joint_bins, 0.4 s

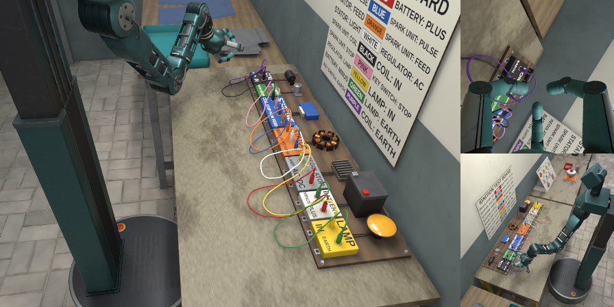R joints -57 31 101 -8 -110 37, 466 426 153, 82 32 -48, 50 3 87, 34, tips 0 -25 137, 22 13 137, -22 13 137. Torso joints 637. Base. Camera 232 -894 755, 13 75 -65, 99 -14 3

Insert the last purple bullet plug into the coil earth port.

119 122 149 123 122 132 65 128 127 128 128 128 128 128 128 128 128 128 128 128
